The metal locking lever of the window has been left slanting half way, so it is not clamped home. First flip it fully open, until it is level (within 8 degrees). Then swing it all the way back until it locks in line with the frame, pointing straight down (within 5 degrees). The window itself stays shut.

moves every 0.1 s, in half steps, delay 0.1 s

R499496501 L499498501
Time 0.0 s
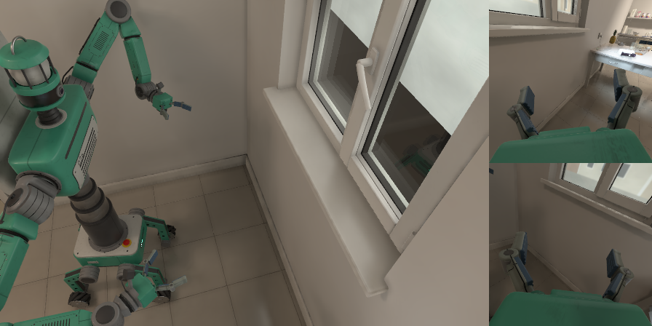C547 R441740374566507575575489435116e322728322 L427740545577507437441470425116e363666620

R499490501 L497492503
R497476503e503482500 L497478503e500482500
R497460503e501462499 L497462503e503464500
R497448503e503452500 L499448501e501452499
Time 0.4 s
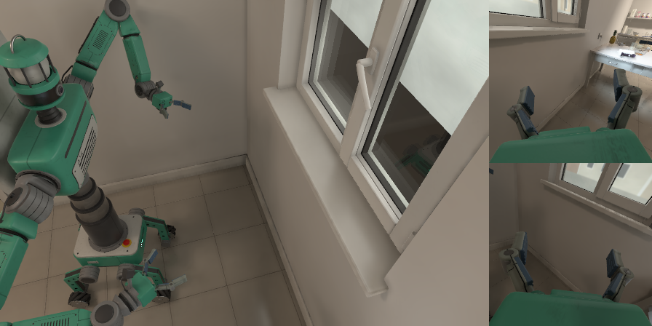C547 R441737374566507575575489435116e322727322 L427737545577507437441470425116e362664620

R499446501e501454499 L499448501e497450497
R497446503e501456499 L499448501e497454497
R497458503e503458500 L497460503e506462500
R499474501e503466500 L497476503e513476502
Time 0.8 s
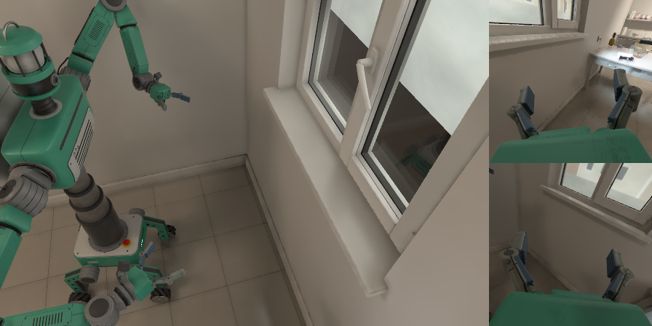C547 R441727375566507575575489435116e322718322 L427727545577507437441470425116e361654620

R499490501
hold
hold
hold
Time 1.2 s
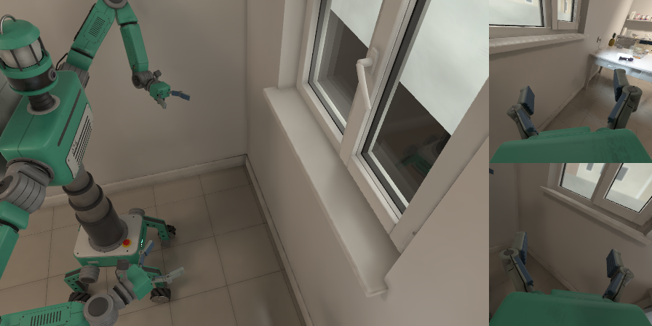C547 R441725374566507575575489435116e322713322 L427725545577507437441470425116e363651620

hold
B504500501
B514499504
B527499507
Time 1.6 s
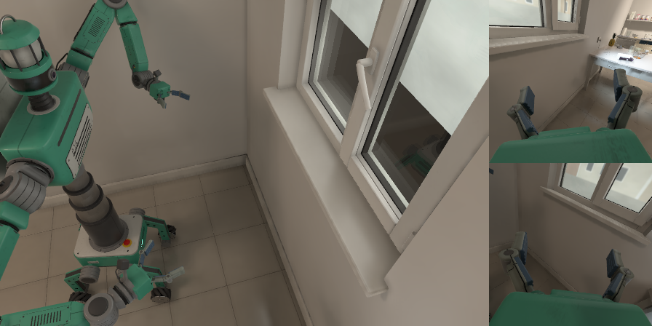C547 R442725375566507575575489435116e322713322 L428725545577507437441470425116e363651620

B540498510
B550498513
B558497516
B563497517
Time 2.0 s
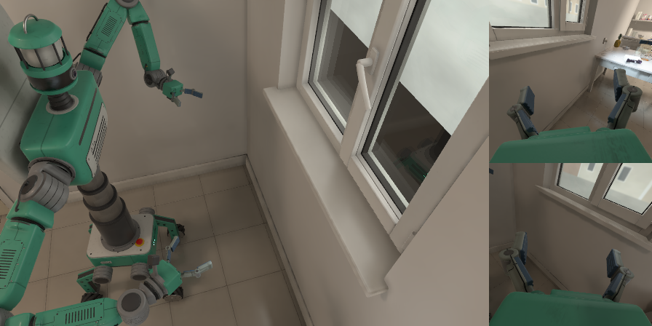C547 R464725379563507577577489438116e342713322 L444725549579507440444470423116e375651622

B565497517
B563498517
B557498516
B549498514
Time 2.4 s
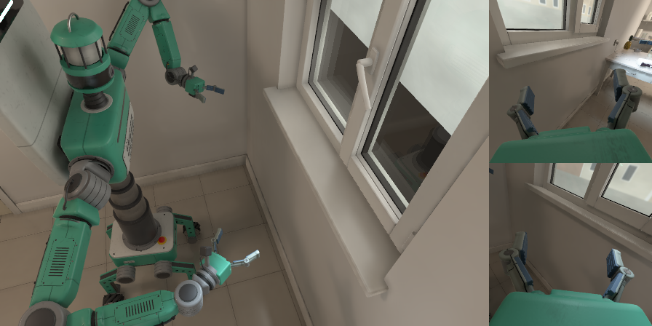C547 R496726387559507580580489442116e377713324 L468725555582507444448470420116e394651625

B538499511
B526499507
B512499503
hold
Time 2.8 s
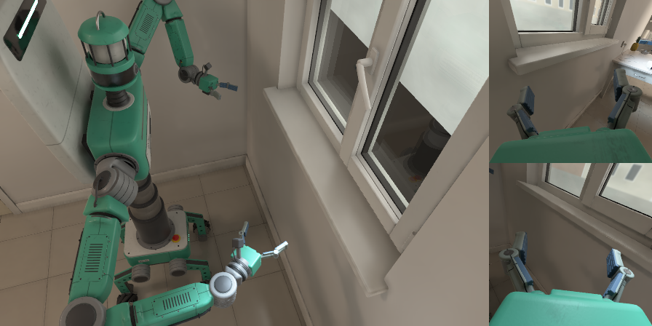C547 R513725392557507582582489444116e399713326 L480725560584507446450470419116e406651628

hold
hold
hold
hold
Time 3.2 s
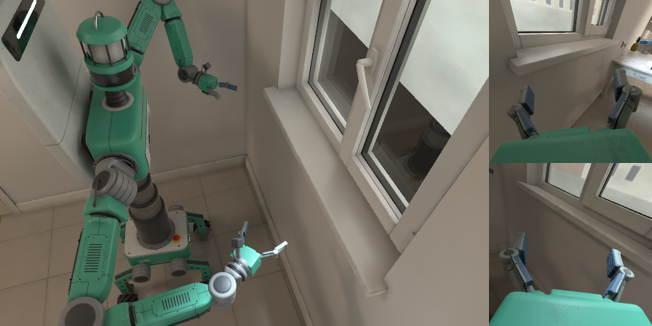C547 R513725392557507582582489444116e400713326 L480725560584507446450470419116e407651627

hold
hold
R499496501
R504492502499500499500
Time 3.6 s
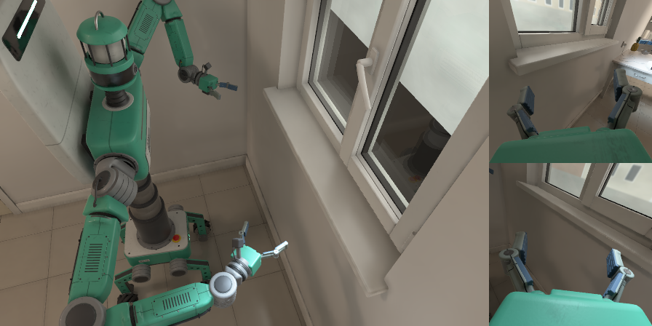C547 R513725392557507582582489444116e400713326 L480725560584507446450470419116e407651627

R513480502499502496500
R527466503498504491500
R539452505497506487500
R552436507497508484500
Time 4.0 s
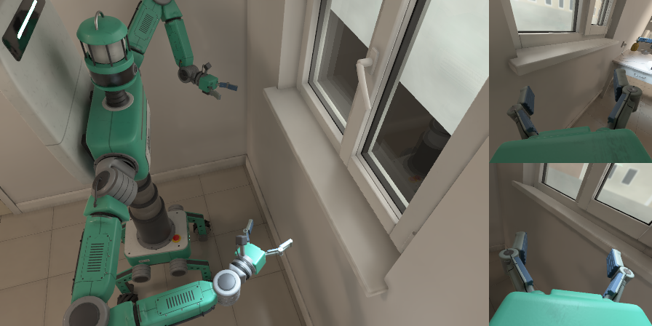C547 R517721392559505581580484443116e403712326 L480725560584507446450470419116e407651627

R562420509498508480500
R570404513497510476500
R575388519496512474500
R578372524495514473500
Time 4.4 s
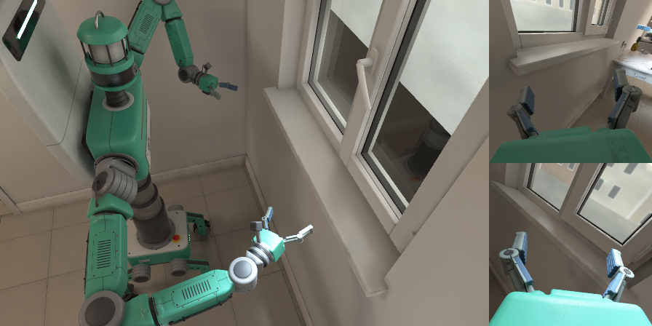C547 R532704394564498577573471438116e414707327 L480725560584507446450470419116e407651627

R576356531495516470500
R574342541496518469500
R566330551496518469500
R559318560496518469500
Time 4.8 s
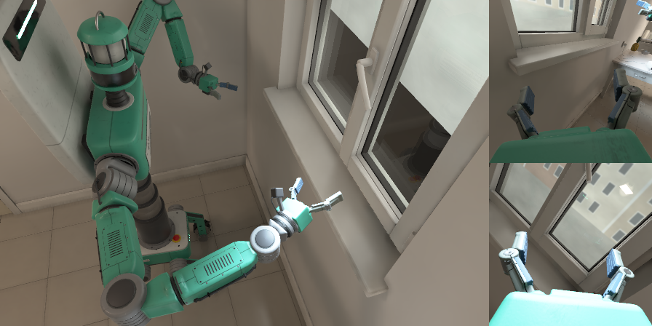C547 R548674401570486570558455432116e430694331 L480725560584507446450470419116e407651627

R548310569498520470500
R535312579500520473500
R525318585500522479500
R519336588498524486500e552408577
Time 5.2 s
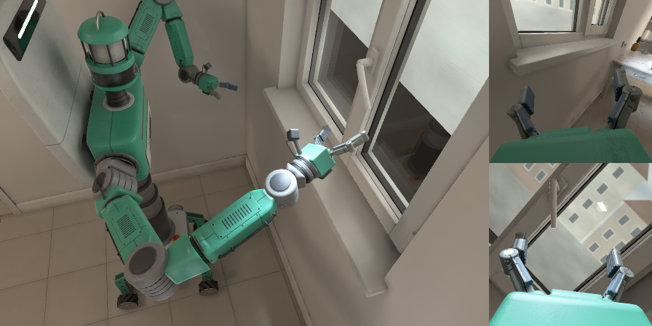C547 R559636416575473561539444427116e445677342 L480725560584507446450470419116e407651627

R518366586496530496500
R524410578492534509500e533414586
R523454565487536522500e519420582
R520500544483536532500e509432570
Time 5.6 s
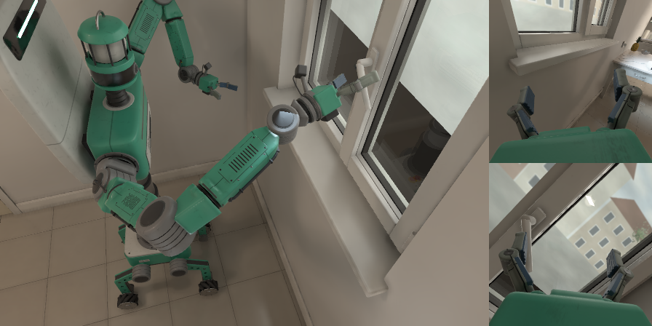C547 R564612432586476545524440423116e453657358 L480725560584507446450470419116e407650627

R511528528478534538500e500440564
R503546516475530541500e494446556
R491552511475526541500e490452552
R481550506475522541500e489456547
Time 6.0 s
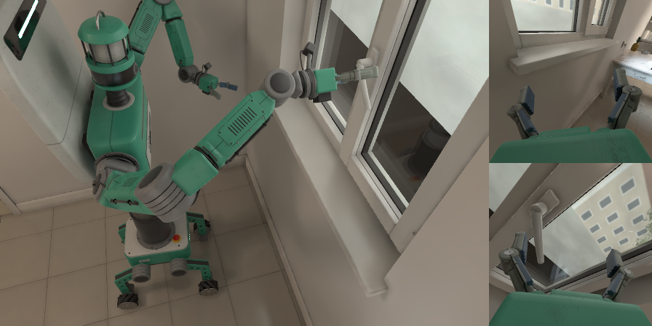C547 R567619438596507525524434429116e453644371 L480725560584507446450470419116e407651627

R474548501475518538500e489462545
R470544500478514536500e489468539
R469538501480510531500e491474535
R470528500484508527500e493478531
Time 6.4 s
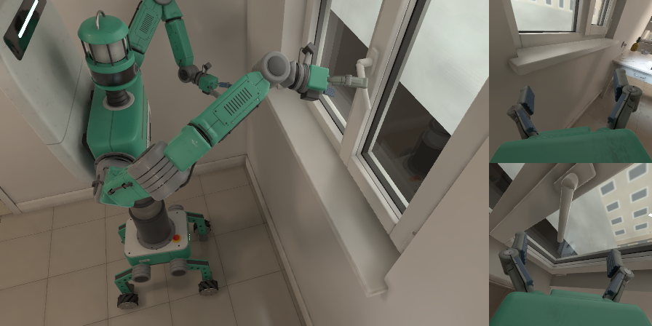C547 R562629439593535510534430437116e450636379 L480725560584507446450470419116e407650627

R475522498487506522500e496484525
R477514499491504516500e496488520
R486508499495502510500
R493500498498500504500
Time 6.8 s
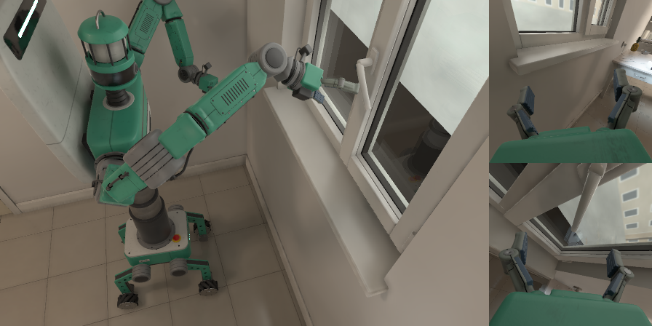C547 R557634439587549503541430442116e448632384 L480725560584507446450470419116e407650627

R497498497499500501500
R497498497
hold
hold
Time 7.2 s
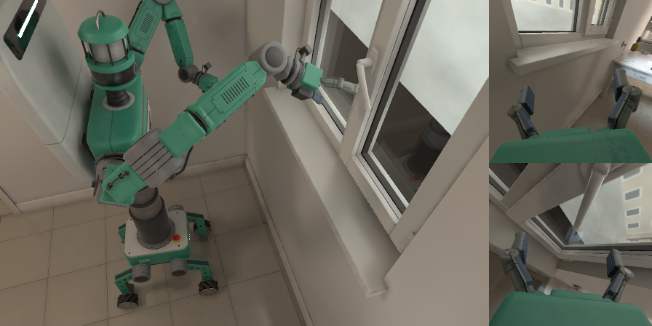C547 R557634439587550503542430442116e448631385 L480725560584507446450470419116e407650627

hold
R497496497
R496494496
hold
R495496497
hold
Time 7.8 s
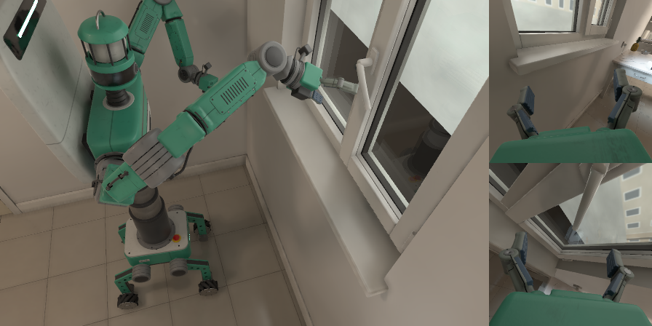C547 R556634439587550503542430442116e447631384 L480725560584507446450470419116e407650627

hold
R517502504503500500460
R538508509503500500460
R562514509503500500460
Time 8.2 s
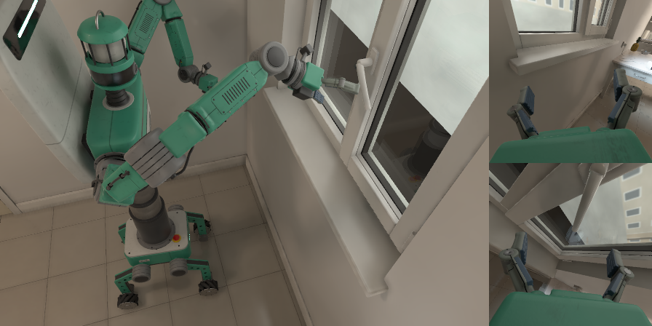C547 R559634440587550503542431441116e448632385 L480725560584507446450470419116e407650627

R573516507
R571512501
R560504495499500499465
R542494490495500497500
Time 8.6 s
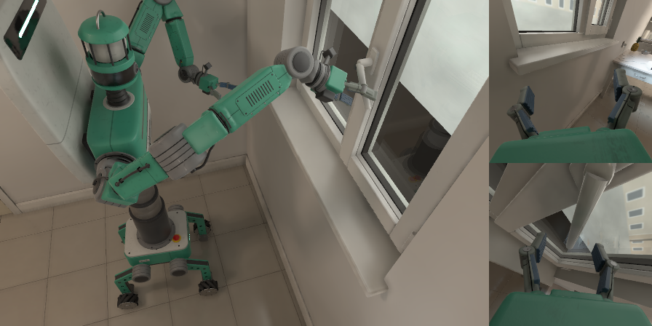C547 R574638441586551504543432441071e458636393 L480725560584507446450470419116e407650627

R528484486492500494500
R515476484488502492500
R508470479482504489500
R503464479474506486500
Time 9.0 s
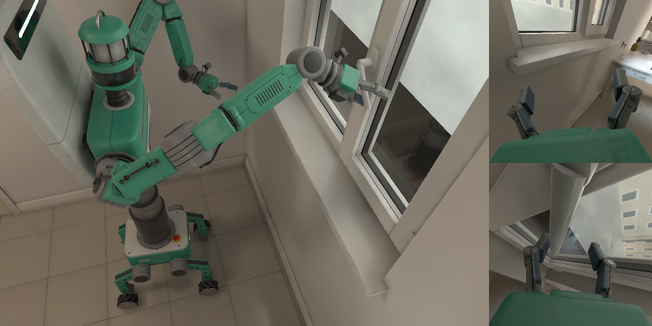C547 R580635439588548499540426446065e462638399 L480725560584507446450470419116e407650627

R503450473469506480500
R506436468467506475500
R505430466468506473500
R502432475468506473500
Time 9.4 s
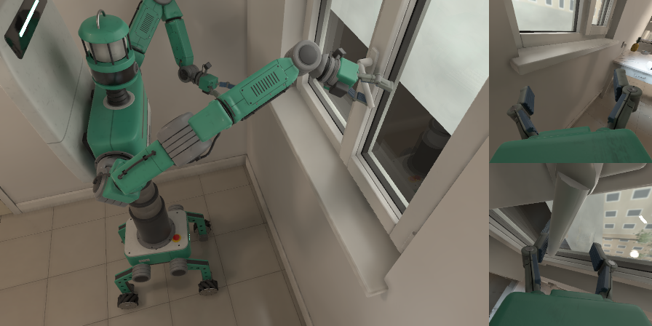C547 R580630437592537487530412463069e460636402 L480725561584507446450470419116e407650627

R501436483468504473505
R498438489465502472500
R498436491465502472500
R497438497466502471500
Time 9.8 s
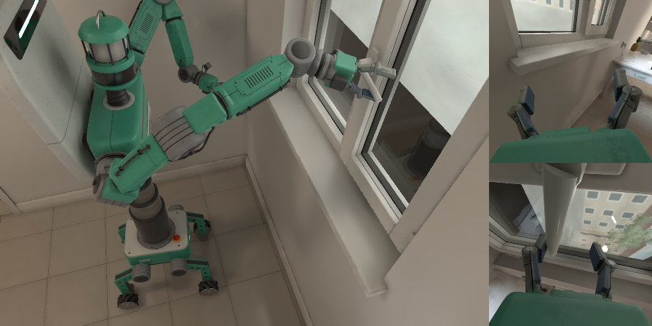C547 R580622435596519478516402485068e457633404 L480725560584507446450470419116e407650627

R496438501466500471500
R496444504469498474500
R496450504476498479500
R496458501
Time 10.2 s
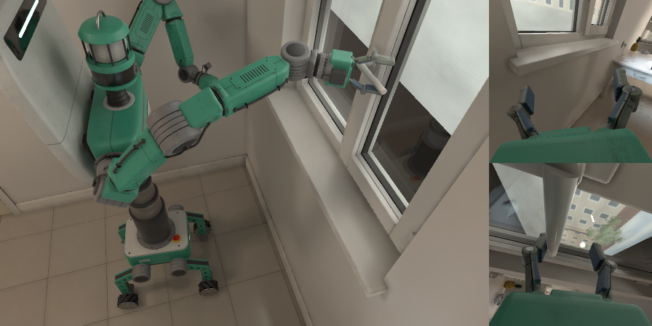C547 R580616436597501475503400506068e455630406 L480725560584507446450470419116e407650627

R497462500495498488500
hold
hold
R499474499501498492500
R502490496505498493500
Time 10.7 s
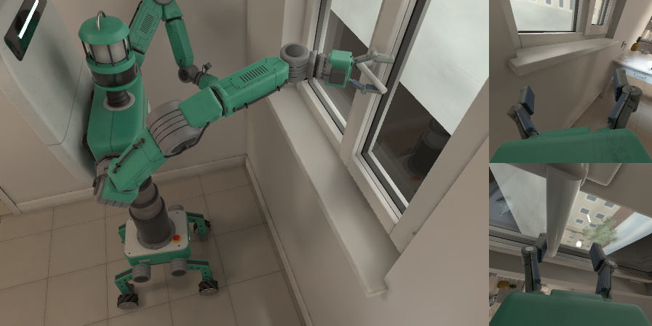C547 R580616436597499475501400508068e454630407 L480725560584507446450470419116e407650627

R503512495509498495500
R502534496514498498500
R501554499520500504500
R500554500522500507500
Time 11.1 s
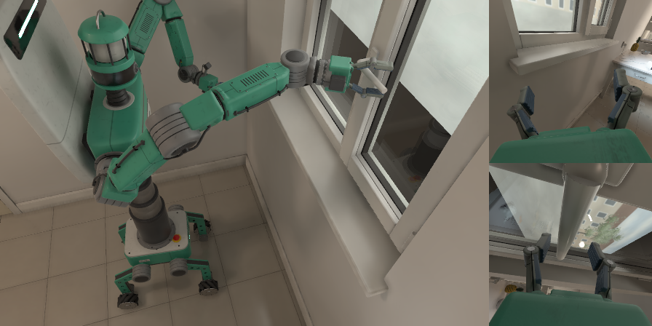C547 R580621436597500476500400500064e455630404 L480725560584507446450470419116e407650627

R504548504525500507500
R509544508525500507500
R509540513528500507500
R510554518532500512500
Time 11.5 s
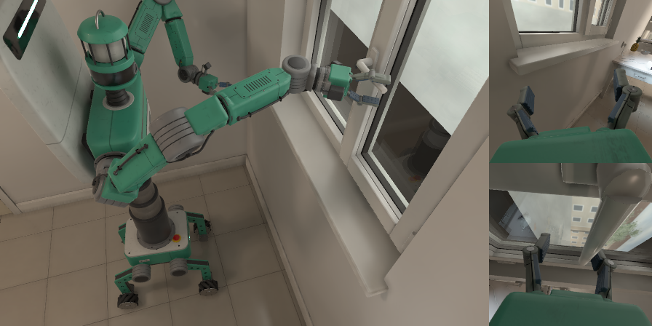C547 R581628437597507476503402482067e457633403 L479725560584507446450470419116e407650627

R508566525537498515500
R505568530539498516500
R502564536539498516500
R500560540539498516506
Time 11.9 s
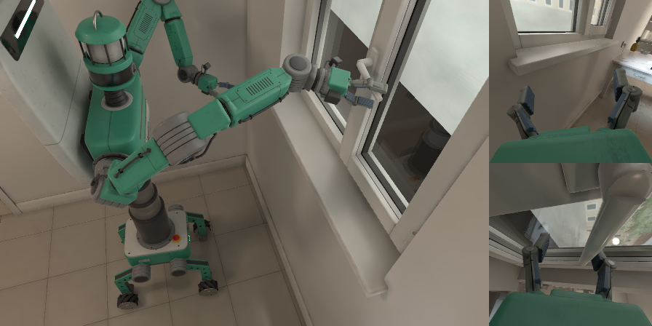C547 R580635439596520480510410457067e460635403 L479725560584507446450470419116e407651627

R496554544539496516500
R494550548540496515500
R493544552540496515500
R493540555540496515500
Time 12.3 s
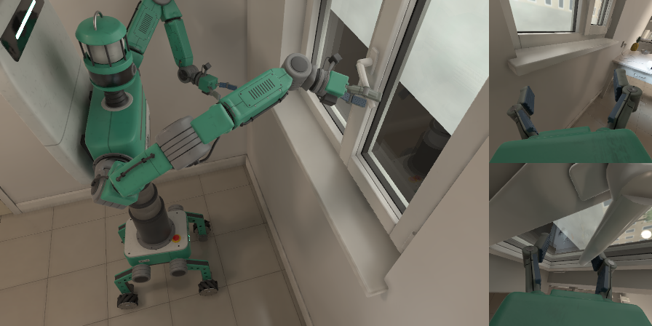C547 R579641444594532487516426435067e461637402 L480725559584507446450470419116e407651627

R491536559540496515500
R489534563539496514500
R488528564539496514500
R488524567540496515500
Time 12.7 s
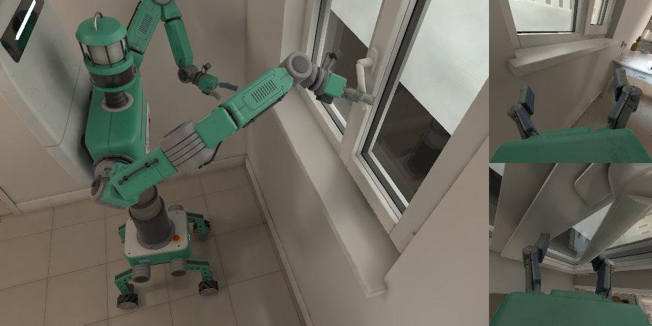C547 R577645450591541497521448417067e463638401 L480725559584507446450470419116e407651627

R486518569540496515500
R484514573539496514500
R483508574540494512500
R483502577540494512500
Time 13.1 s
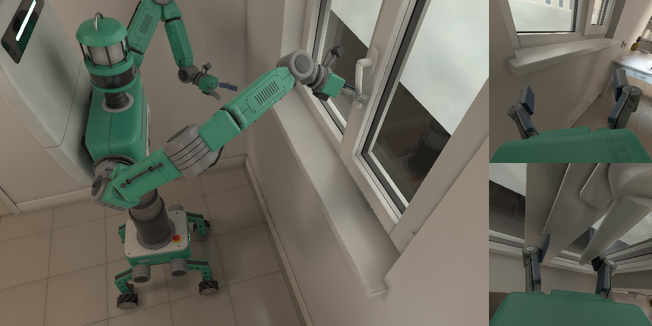C547 R575647457587548509524474406067e465640401 L480725559584507446450470419116e407651628

R481498578539494511500
R481492581538494509500
R483490574532494509500
R485488567524494506500
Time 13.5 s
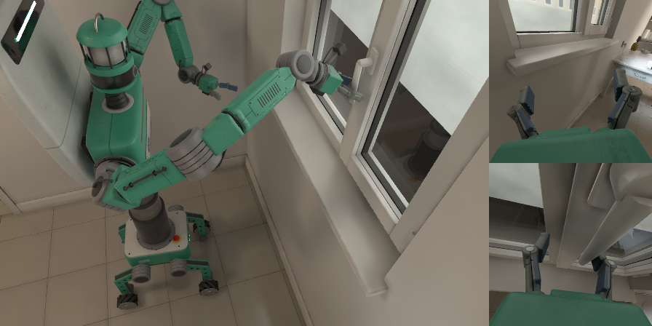C547 R574646463583550523525502403067e466642401 L480725558584507446450470419116e406651628

R487488557513494502500
hold
hold
hold
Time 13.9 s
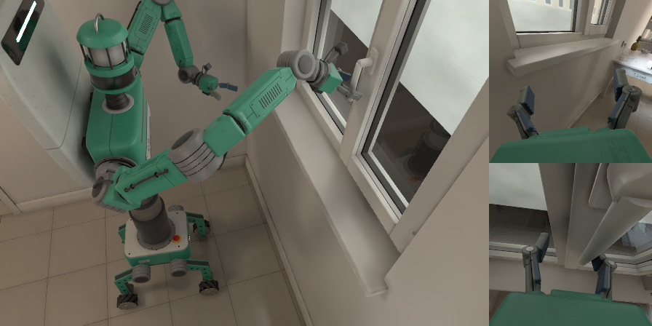C547 R573646465582551526525510404068e466642401 L480725558584508446450470419116e406651628

R495494531497494497500
R501498510493494495513
R496500493490494495500
R483500478489496497534
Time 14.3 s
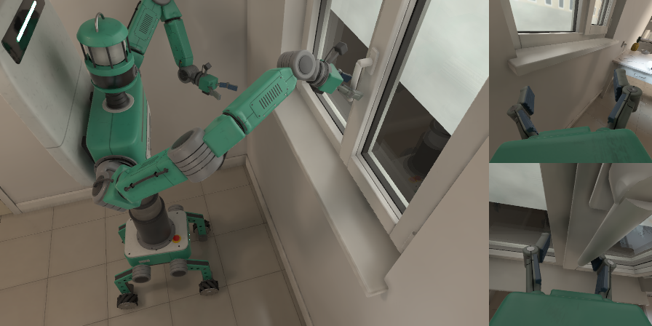C547 R574646464583550526526506404064e467642400 L480725560584507446450470419116e406651628

R453496465492498497500
R422490454495500497540
R401490452499500499535
R395492460e439480431
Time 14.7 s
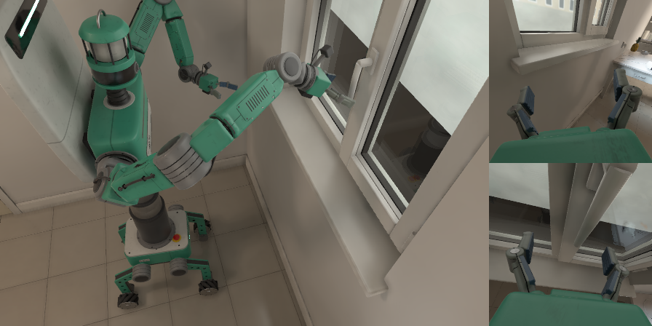C547 R563645459584549524527500404109e460640389 L480725561584507446450470419116e407650628

R399496467
R407496473
R430496482
R455496489
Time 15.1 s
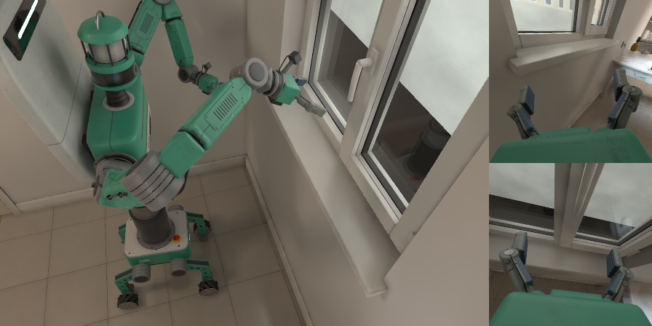C547 R542645451584549524527501404116e447637374 L480725560584507446450470419116e407650627

R479498495
hold
hold
hold
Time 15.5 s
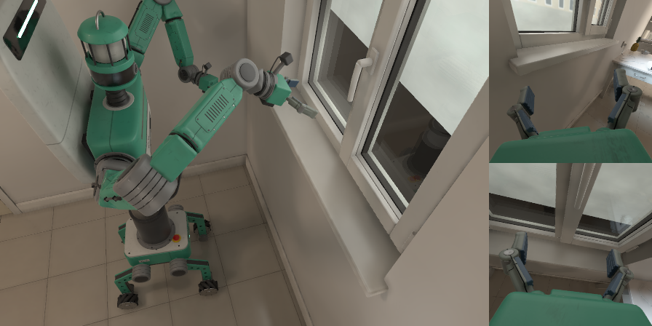C547 R539645450583550524527501404116e444637371 L480725560584507446450470419116e407650627

hold
hold
hold
R497498500
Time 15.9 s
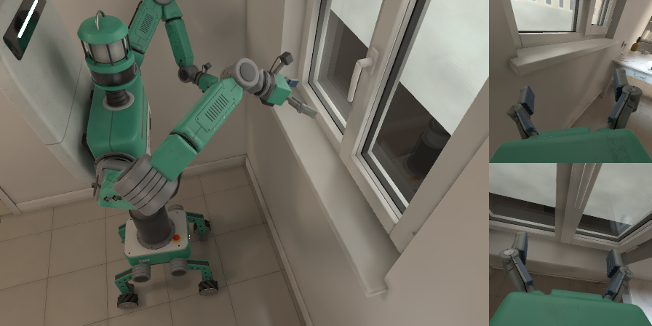C547 R539645451583550524527501404116e444637371 L480725560584507446450470419116e407650627

hold
hold
R497496500
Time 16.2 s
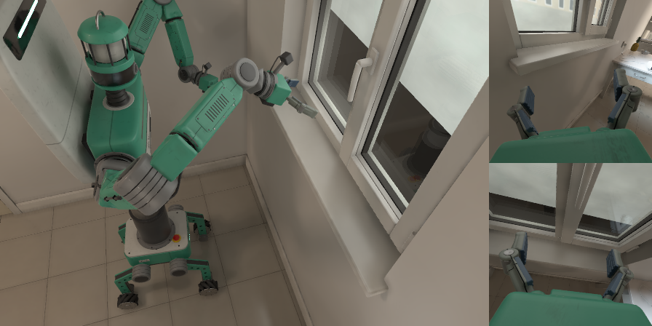C547 R539645451583550524527500404116e444637371 L480725560584507446450470419116e407650627

hold
hold
hold
hold
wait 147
done
